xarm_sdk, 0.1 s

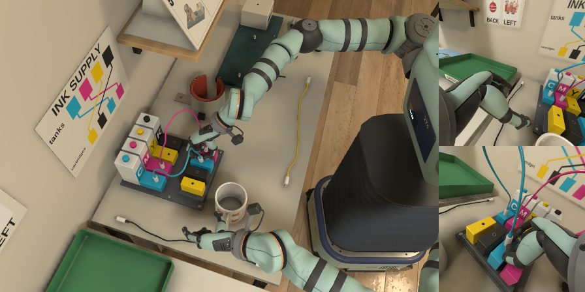R 709 59 870, 2 36 -93, 100 -6 0, 1, tips 15 29 90, 15 48 91, 6 38 53. L 699 257 927, 37 -71 -60, -89 -46 -1, 48, tips 13 2 104, 12 -80 104, 5 -37 62. Base. Camera 652 519 1739, 1 -50 -87, -100 -1 0
right.set_servo_cartesian([708.6, 58.7, 870.1, -180.0, -21.4, 86.6])
right.set_gripper_position(13)
right.move_thumb(14.8, 29.1, 90.0)
right.move_index(15.3, 48.3, 90.9)
right.move_middle(5.5, 37.6, 53.3)
left.set_servo_cartesian([698.9, 257.0, 926.6, -179.5, -53.4, -63.2])
left.set_gripper_position(504)
left.move_thumb(12.5, 1.9, 103.8)
left.move_index(12.4, -80.4, 104.4)
left.move_middle(5.0, -36.5, 61.9)
base.move(0.0, 0.0, 0.0)

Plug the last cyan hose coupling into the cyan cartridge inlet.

right.set_servo_cartesian([709.7, 59.5, 860.4, -179.8, -21.2, 86.6])
right.set_gripper_position(0)
right.move_thumb(17.8, 48.1, 79.0)
right.move_index(19.3, 31.2, 79.9)
right.move_middle(5.5, 37.8, 53.0)
left.set_servo_cartesian([700.1, 257.4, 925.7, -179.7, -53.4, -63.0])
left.move_thumb(12.4, 1.4, 103.4)
left.move_index(12.4, -81.0, 104.7)
left.move_middle(4.8, -36.6, 61.8)
